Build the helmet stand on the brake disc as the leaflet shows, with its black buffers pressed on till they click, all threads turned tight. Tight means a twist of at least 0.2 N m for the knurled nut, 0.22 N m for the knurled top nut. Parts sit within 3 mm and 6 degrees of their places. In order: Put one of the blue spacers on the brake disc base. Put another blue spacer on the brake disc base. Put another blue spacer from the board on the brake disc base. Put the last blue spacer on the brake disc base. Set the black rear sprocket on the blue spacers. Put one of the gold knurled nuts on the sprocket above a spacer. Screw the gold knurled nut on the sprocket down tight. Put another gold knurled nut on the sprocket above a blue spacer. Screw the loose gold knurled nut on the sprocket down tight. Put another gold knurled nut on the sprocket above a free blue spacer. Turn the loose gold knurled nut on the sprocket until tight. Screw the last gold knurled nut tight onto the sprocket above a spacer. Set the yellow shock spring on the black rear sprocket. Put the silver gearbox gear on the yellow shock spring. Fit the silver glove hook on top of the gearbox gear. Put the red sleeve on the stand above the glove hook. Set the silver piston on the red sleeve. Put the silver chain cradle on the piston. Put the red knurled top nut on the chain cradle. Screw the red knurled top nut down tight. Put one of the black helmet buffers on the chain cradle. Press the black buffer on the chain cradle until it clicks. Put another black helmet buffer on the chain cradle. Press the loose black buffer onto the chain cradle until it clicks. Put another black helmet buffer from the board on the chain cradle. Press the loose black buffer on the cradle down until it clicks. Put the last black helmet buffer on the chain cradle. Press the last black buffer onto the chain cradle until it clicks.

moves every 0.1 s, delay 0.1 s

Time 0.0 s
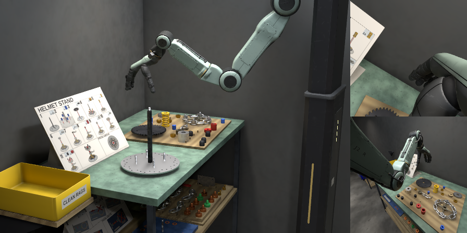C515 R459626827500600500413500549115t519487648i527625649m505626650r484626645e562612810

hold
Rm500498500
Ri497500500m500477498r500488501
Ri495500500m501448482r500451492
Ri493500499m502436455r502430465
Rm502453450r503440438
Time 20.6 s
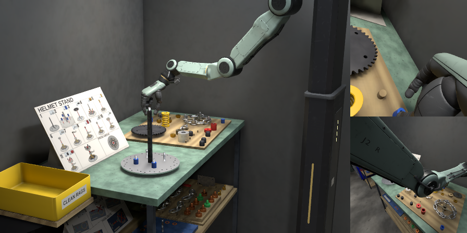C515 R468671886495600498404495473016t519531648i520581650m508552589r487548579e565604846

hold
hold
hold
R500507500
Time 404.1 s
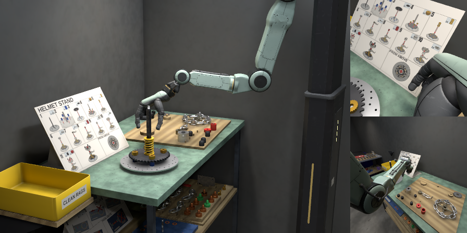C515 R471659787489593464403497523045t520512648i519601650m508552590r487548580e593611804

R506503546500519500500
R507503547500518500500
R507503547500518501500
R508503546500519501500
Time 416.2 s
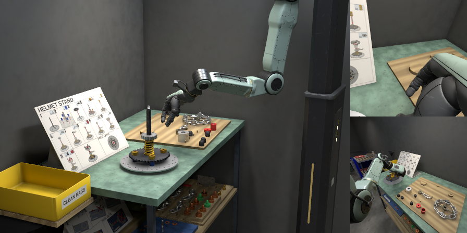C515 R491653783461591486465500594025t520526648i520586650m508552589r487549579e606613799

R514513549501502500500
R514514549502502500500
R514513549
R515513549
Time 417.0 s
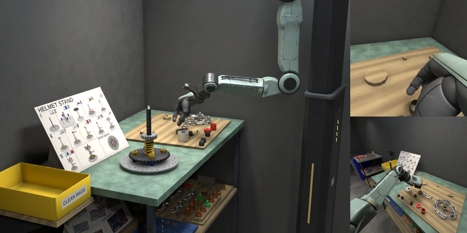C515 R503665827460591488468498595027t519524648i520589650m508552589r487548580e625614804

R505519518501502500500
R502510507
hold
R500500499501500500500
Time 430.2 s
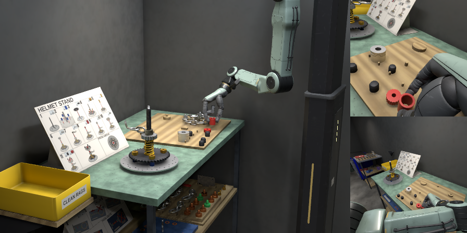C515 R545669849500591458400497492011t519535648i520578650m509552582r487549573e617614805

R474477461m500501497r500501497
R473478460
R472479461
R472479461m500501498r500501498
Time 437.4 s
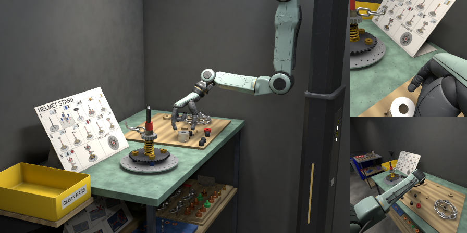C515 R510667810500594465400497492040t519516649i520597650m508552590r487548579e618614804

R500517499t500510500i500490500
R500517499t500503500i500495500
R500511500t500498500i500499500
R500505500t501507499i501491499m500500498r500500499
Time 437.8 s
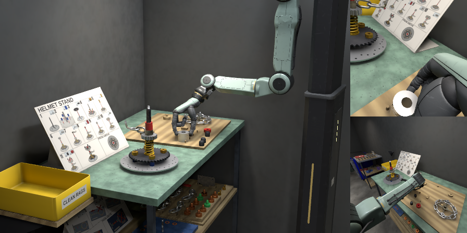C515 R510674810501594465400498492029t519523649i520590650m508552590r487548579e618614804

Rt502516497i502482496m500500496r500500497
Rt502522495i503477494r500500496
Ri503479495m500500496
R500491500t502523495i503478495m500500496r500500497
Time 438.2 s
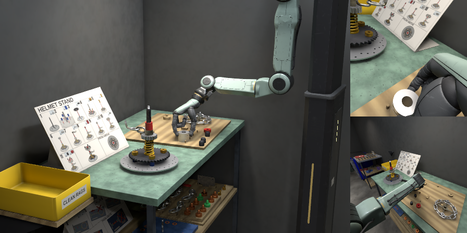C515 R510675810501594465400498492026t520525648i520587650m508552586r487548576e618614804

R499477499m500500496r500500497
R495467491500499500500m500500496r500500497
R489463480m500500496r500501497
R484462471t501523495m500500496r500501497
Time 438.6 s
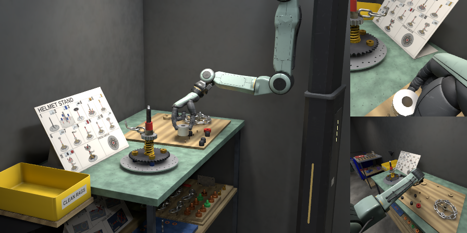C515 R508665807501594466400497491026t520525648i520586650m508552581r487548572e618614804

R482464466
R481466465m500501498r500501497
R481466465500500500500
R482466464
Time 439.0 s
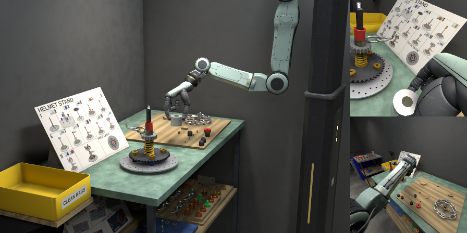C515 R500649792501594466400498491026t519525648i520587650m508553577r487550569e614614805

R482466465t502523495m500501499r500502499
R482466465
R481466465
R481466465
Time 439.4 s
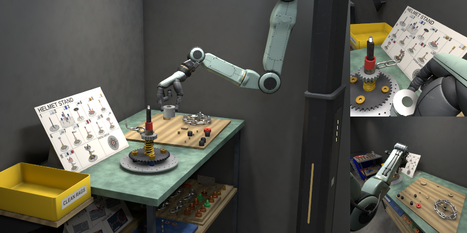C515 R492635776501594466400498491027t519525648i520587650m508554576r487552567e603613804

R481466465
R481467465
R480468464499499500500
R479470463
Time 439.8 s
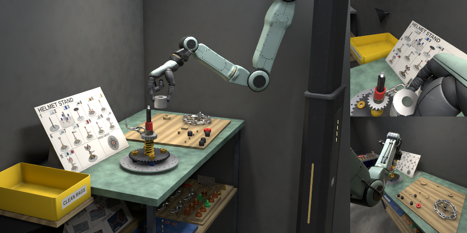C515 R484620761501594466400498491027t519525648i520587650m508554576r487552567e589610800

R478472462
R481483466
R486497473
R492504484
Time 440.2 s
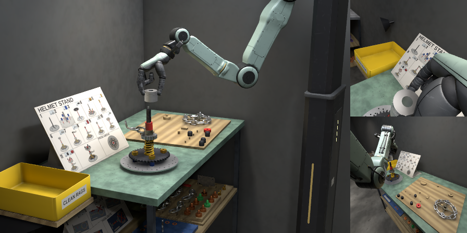C515 R475611745502594466400498490026t519525648i520587650m508554576r487552567e575604793

hold
R500500501
hold
hold
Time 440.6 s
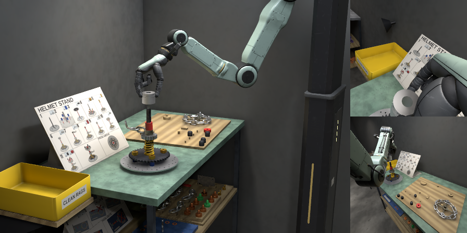C515 R473612742502594466400498490026t519525648i520587650m508554576r487552567e574603791

R500503500
R499508500
R500512500
R500512500
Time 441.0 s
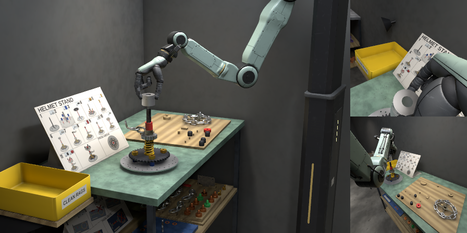C515 R473615742502594466400498490026t519525648i520587650m508554576r487552567e574604791

R500512500
R501513500
R501517500
R500523500t502522495i503479495
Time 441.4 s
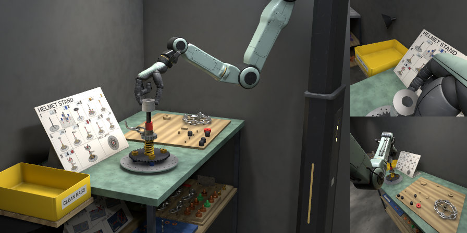C515 R473621742502594466401498490026t519525648i520587650m508554576r487552567e577605792

R500526500t501511498i501490498
R500525501t500499500i500500501
R501517501i500501500
R501507500t500499500
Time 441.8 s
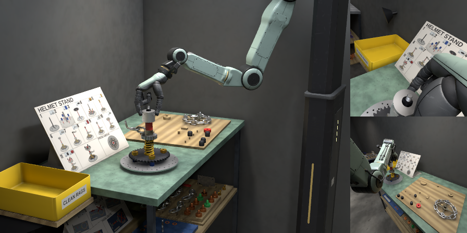C515 R473632742502594466401498490029t519523649i520588650m508554576r487552567e580606793

R500501500i500500499
Rt500499500i500501500
Rt500495500i500505500m500500501r500499501
Rt500490500i500510500m500499506r500498506
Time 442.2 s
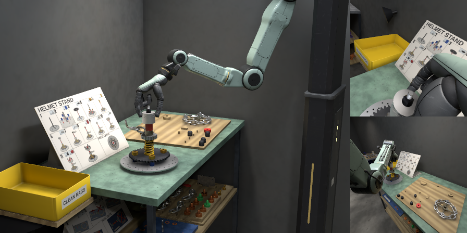C515 R473633742501594466401498490031t519522649i520589650m508554576r487552567e581607793

Rt500492500i500508500m500500507
Rt500496500i500504500m500500507r500499506
R501500503500501500500t501505500i500497500m500499509r500498508
R502501516500503500500t501507500i500495500
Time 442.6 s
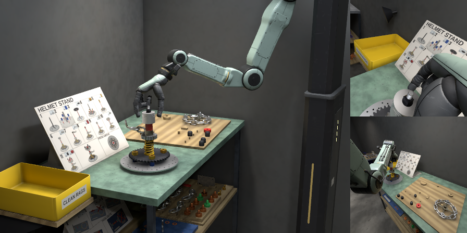C515 R473633742501594466400498490042t519514649i520598650m508554584r487550574e581607793

R503502532500506500500t500506500i500495500r500499504
R506507545500509500500t500504500i500495500
R510512551501511500500t500503500i500495500
R514514551501511500500i500497500
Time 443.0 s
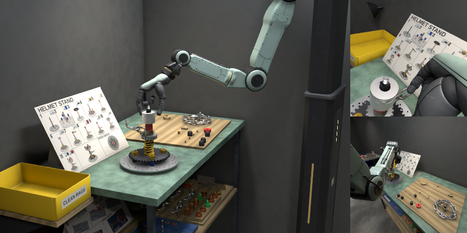C515 R475635758498594466400498501032t520521649i520591650m508552590r487548580e586609797

R516514550501511500500t501509499i501491499m500500497r500501497
R518514550501511500500t500501500i500499500m500501500r500501500
R520513549502511500500t500505499i500494499m500500499r500500499
R521512549502511500500t499497501i499503501m500500502r500500502
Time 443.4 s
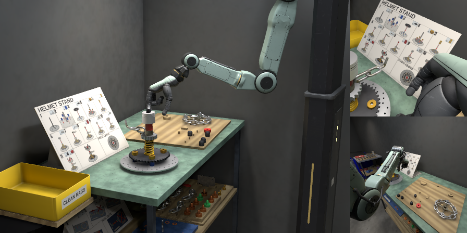C515 R482641780492594467402497518024t520526648i520586650m508553588r487549579e598612803

R522511549502511499500
R523511549502511499500r500500501
R523512548502511499500t500499500i500501500
R523512548501511500500
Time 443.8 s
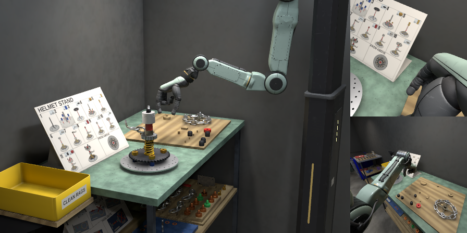C515 R492646802487595471406498534027t519524649i520588650m508552590r487549580e611614805

R523512548501511500500
R523513548502511499500
R522513548502511499500
R522513548502512500500
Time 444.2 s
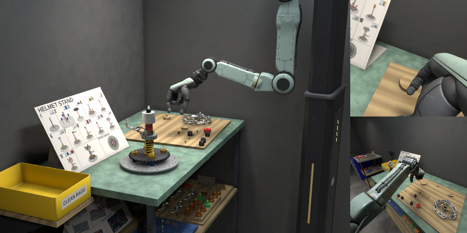C515 R502651823483595474413498549028t519524649i520589650m508552590r487549580e620614803

R521514549502512500500
R521514549502512499500
R521514549502511499500
R520514549502511499500
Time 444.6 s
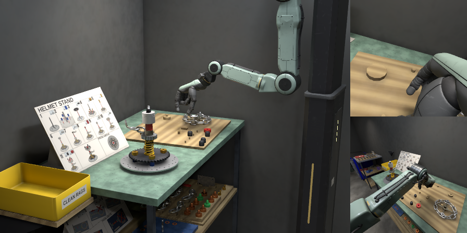C515 R511657844479596479423497563028t519524649i520589650m508552590r487549580e624614801

R520514549502512499500
R521513549502512499500
R521512549502512499500
R521513549502512499500
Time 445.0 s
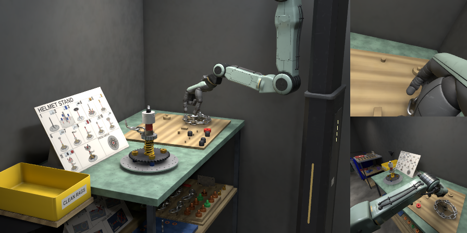C515 R520663866477596484435497576028t519524649i520589650m508552590r487549580e623614800

R520515547501511498500
R516518538501509498500
R511519526501506499500
R505513513
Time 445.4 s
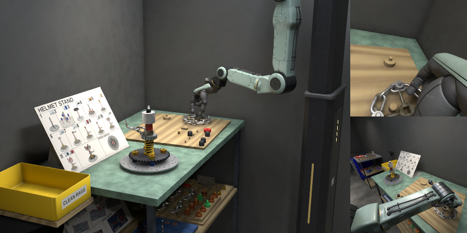C515 R528670884476596488446497584028t519524649i520589650m508552590r487549580e619614803

R501504504
hold
hold
R499507500
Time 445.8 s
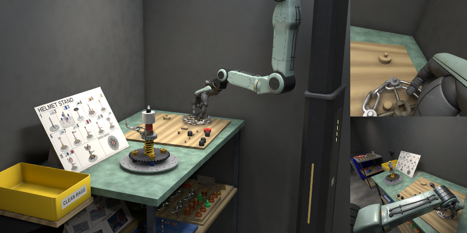C515 R529672886476596489447497585028t519524649i520589650m508552590r487549580e618614804

R499513500501501500500t500503500i500497500
R500515499t500506500i500494500
R500512499
R500507500t500505500i500494500
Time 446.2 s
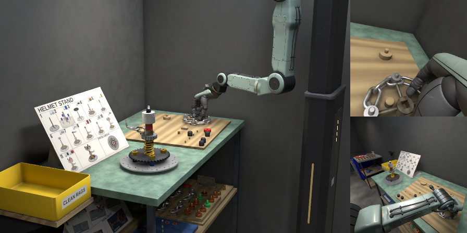C515 R529677886476597490448496585022t520528649i520585650m508552590r487549580e618614804

Rt500504500i501494500
Rt500504500i501494500
Rt500501500i500499500
Rt501515496i502484496m500500498r500500498
Rt503530490i505470489m500499496r500500496
Rt504541484i507459482
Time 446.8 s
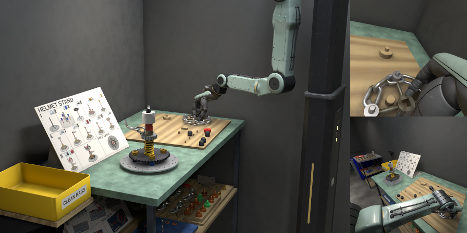C515 R529678886476597490448496585014t520533649i521580650m508552589r487549579e618614804

Rm500500496r500500496
R500498500t504540484i506459482m500500496r500500497
R500490500m500500496r500500497
R500481500t505540483m500500496r500501497
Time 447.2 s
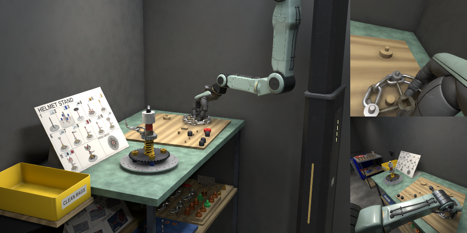C515 R529678886476597490448496585013t519533649i522579650m508552583r487549574e618614804

R499474501
R500471499i506461482m500500496r500501497
R497469490
R492468479499501500500m500501497r500501497
